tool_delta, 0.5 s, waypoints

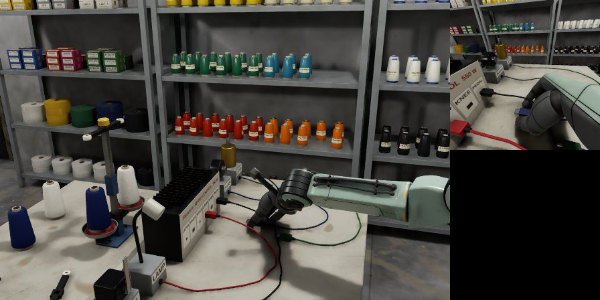R 68 581 1038, -54 80 26, 44 0 90, 13, tips 20 33 149, 20 79 150, 8 52 90, -14 48 79. Camera 599, -1 34 94, 100 3 0

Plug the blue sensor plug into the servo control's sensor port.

R492500495500500500498t499502499i500498500m500500500r500500499
